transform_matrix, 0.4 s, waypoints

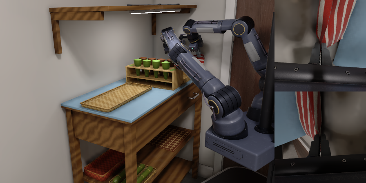R 540 -172 112, 11 -55 -83, 31 -77 56, 2. L 716 -99 109, 45 -60 -66, -25 63 -74, 2. Base. Camera -595 1134 412, 78 -55 -30, -59 -81 -2
right matrix: 0.942 0.315 0.114 0.540 0.324 -0.769 -0.551 -0.172 -0.086 0.556 -0.827 0.112; gripper: 0.002
left matrix: -0.856 -0.253 0.450 0.716 -0.499 0.629 -0.596 -0.099 -0.133 -0.735 -0.665 0.109; gripper: 0.002
base: 0.000 0.000 0.000

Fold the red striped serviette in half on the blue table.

right matrix: 0.941 0.329 0.077 0.528 0.324 -0.815 -0.481 -0.142 -0.096 0.478 -0.873 0.094; gripper: 0.000
left matrix: -0.872 -0.279 0.403 0.704 -0.469 0.713 -0.521 -0.070 -0.142 -0.643 -0.752 0.092; gripper: 0.000
